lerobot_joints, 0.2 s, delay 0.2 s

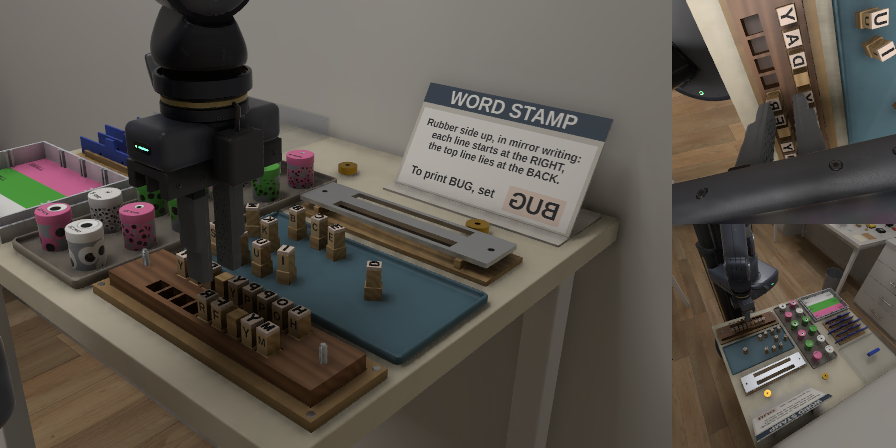R joints 42 24 119 0 37 68, 279 -199 71, 0 1 -100, 93 -36 0, 19. Torso joints 500. Base. Camera -165 -457 333, 86 30 -41, 34 -94 1
{"j1.pos": 42.4, "j2.pos": 23.7, "j3.pos": 119.3, "j4.pos": 0.4, "j5.pos": 37.3, "j6.pos": 68.2, "grip.pos": 17, "t1.pos": 500.1, "forward.pos": 0.0, "left.pos": 0.0, "turn_left.pos": 0.0}

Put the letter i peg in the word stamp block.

{"j1.pos": 35.6, "j2.pos": 31.4, "j3.pos": 106.2, "j4.pos": -0.1, "j5.pos": 42.7, "j6.pos": 60.7, "grip.pos": 17, "t1.pos": 500.1, "forward.pos": -0.1, "left.pos": -0.1, "turn_left.pos": 0.0}
